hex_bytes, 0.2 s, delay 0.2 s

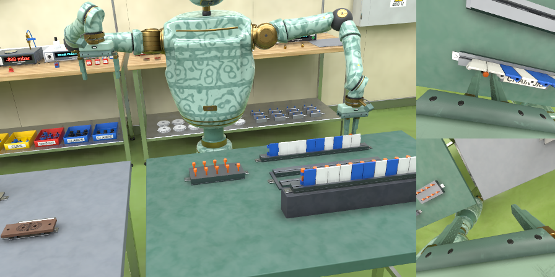R -405 350 1391, 0 100 0, -100 0 6, 110. L 543 664 1479, -3 100 -1, -99 -3 -14, 22. Camera 1590, -2 41 91, 100 6 0

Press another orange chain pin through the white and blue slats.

80080180080080080000083D90E792800800800CD6
